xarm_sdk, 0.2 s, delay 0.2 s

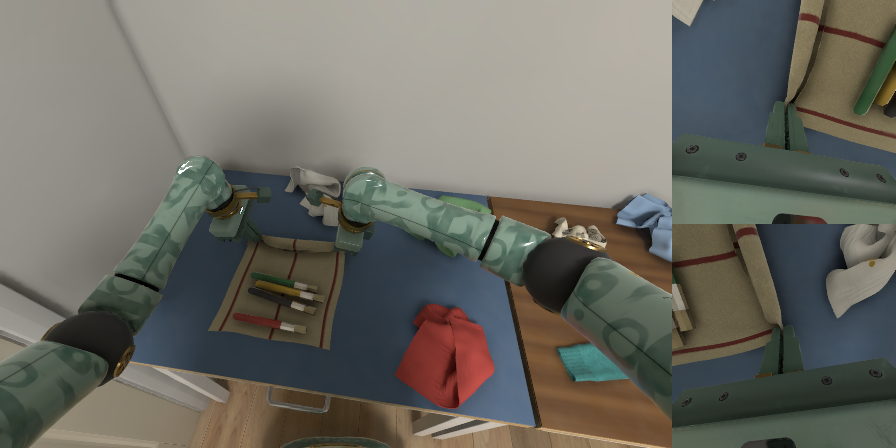R 525 -11 811, 18 18 -97, 97 -16 15, 2. L 549 188 810, 11 -24 -97, -98 15 -15, 2. Base. Head 0 52. Camera 136 0 1383, 62 0 -79, 0 -100 0
right.set_servo_cartesian([525.4, -11.2, 811.4, 171.2, -12.1, 82.3])
right.set_gripper_position(16)
left.set_servo_cartesian([549.1, 187.6, 810.1, -171.3, -12.4, -100.8])
left.set_gripper_position(16)
base.move(0.0, 0.0, 0.0)
head.move(0.1, 52.0)

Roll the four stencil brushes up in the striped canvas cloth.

right.set_servo_cartesian([529.0, -12.1, 805.8, 171.7, -12.0, 82.2])
right.set_gripper_position(25)
left.set_servo_cartesian([552.0, 187.4, 805.1, -171.9, -12.0, -100.5])
left.set_gripper_position(30)
base.move(0.0, -0.1, 0.0)
